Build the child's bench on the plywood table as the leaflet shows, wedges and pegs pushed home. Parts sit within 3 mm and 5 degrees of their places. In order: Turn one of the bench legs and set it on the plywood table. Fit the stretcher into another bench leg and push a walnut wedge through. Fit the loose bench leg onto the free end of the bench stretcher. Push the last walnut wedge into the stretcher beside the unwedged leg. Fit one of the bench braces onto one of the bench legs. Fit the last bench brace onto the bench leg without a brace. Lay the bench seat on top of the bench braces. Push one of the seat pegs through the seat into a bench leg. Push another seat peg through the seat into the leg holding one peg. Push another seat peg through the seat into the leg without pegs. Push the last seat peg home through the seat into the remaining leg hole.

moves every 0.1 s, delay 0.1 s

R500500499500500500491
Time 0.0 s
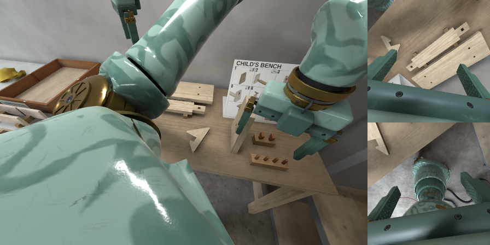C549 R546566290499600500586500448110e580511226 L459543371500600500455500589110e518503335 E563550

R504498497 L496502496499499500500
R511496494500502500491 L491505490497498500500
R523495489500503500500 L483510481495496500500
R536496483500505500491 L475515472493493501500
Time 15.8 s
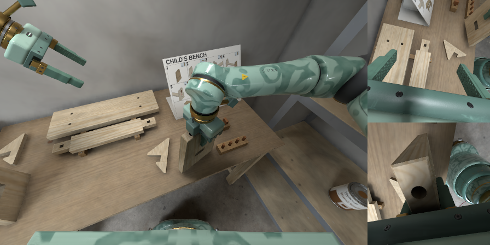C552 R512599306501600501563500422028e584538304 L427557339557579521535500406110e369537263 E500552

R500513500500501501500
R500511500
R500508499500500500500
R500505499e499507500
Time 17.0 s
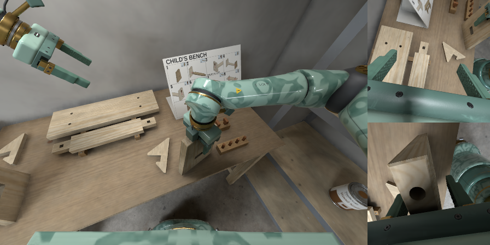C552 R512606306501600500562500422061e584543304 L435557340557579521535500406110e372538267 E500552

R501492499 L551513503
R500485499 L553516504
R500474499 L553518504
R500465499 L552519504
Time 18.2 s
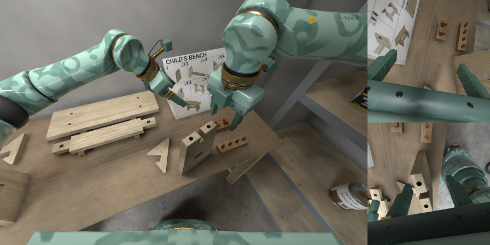C552 R533574311500600501562500422061e603523294 L502584345557579522536499407110e407552299 E500552

R554494511 L548527504
R554496511 L547528504
R553499511 L546531504
R549503510 L543532504
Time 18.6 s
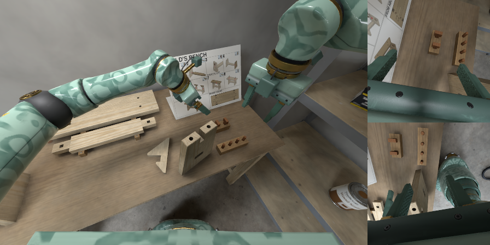C552 R556573316500600500563500422061e619523280 L523597347558579522536499407110e426559303 E500552

R538505508 L538536504501499500500
R524505505 L532535504
R511503503 L522529503
L512521501
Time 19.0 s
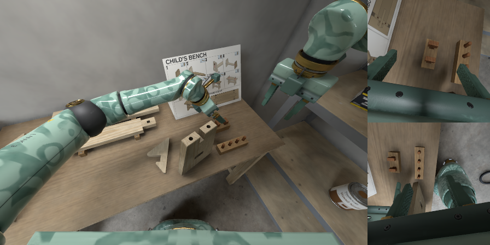C552 R568575319501600500562500422061e624524273 L538611348557579522536500407110e441565302 E500552

R500499500500500500500 L504511501
hold
hold
hold
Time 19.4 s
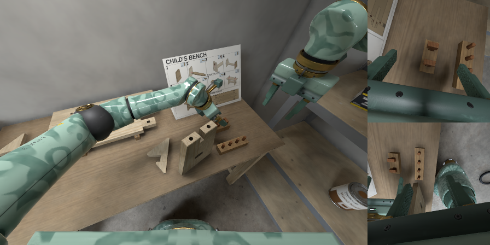C552 R568575319500600500562500422061e624524273 L539614348557579523537500407110e443567301 E500552

hold
hold
hold
L499500500
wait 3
L501506499500500500460
L503514497500501500460
L504522496499502500460
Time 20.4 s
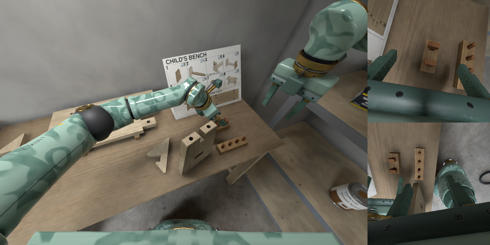C552 R568575319501600500562500422061e624524273 L539616348557579523537500407086e444568301 E500552

L504527495499502500475
L503524496
L502518498
L501510499
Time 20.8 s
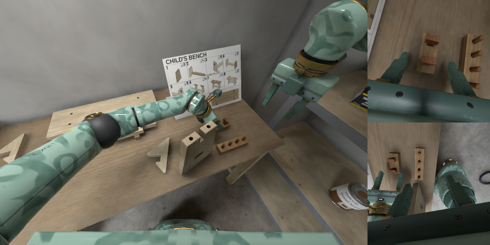C552 R568575319501600500562500422061e624524273 L541626347558579521535499406049e447573298 E500552

L500505499
hold
hold
L500500500500500500460
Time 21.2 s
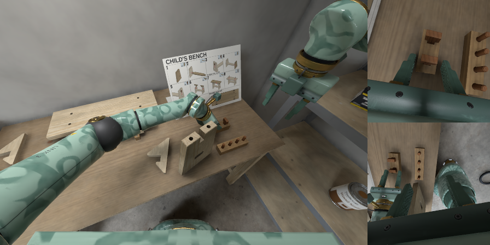C552 R568575319501600500562500422061e624524273 L541628346558579521535499406046e447574298 E500552

L500500500500500500460
L500499499500500500473
hold
hold
hold
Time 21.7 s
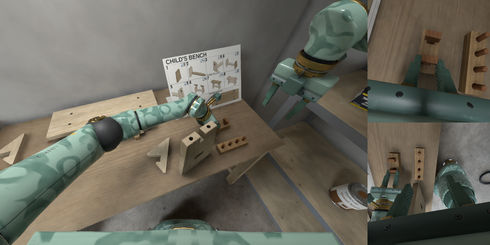C552 R568575319500600500562500422061e624524273 L541628346558579520535499406027e447574298 E500552

R498490499500501500505 L499496500
R497479500500503500510 L500491500
R495464501500505500500 L500484499
R492453502500506500505 L499477499
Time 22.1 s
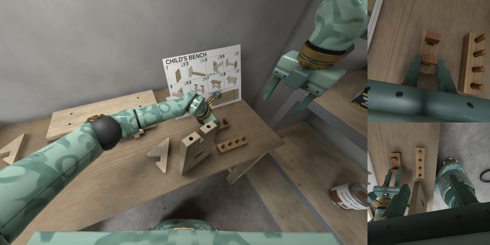C552 R567566319500600500559500419071e623520274 L541625346558579521535499406027e446572299 E500552

R488448503500507500500 L496470498
R483449505500508500505 L491466496500501501500
R477451508500508500500 L480466491499502503500
R471456510500507500504 L469469487499503504500
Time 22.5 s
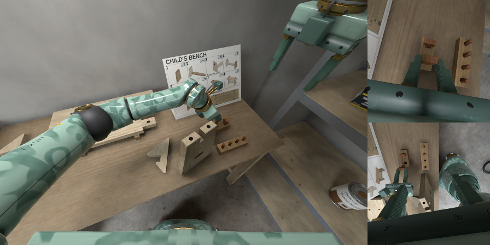C552 R560544322500600500549500413081e614508278 L536611345556580520534500406027e439565302 E500552

R463465513500507500500 L460472483499504505500
R458476516500507500505 L455475480499504506500
R454490518500507500500 L452476479499505506500
R453504518500508501505e461503527 L451477479499505506500
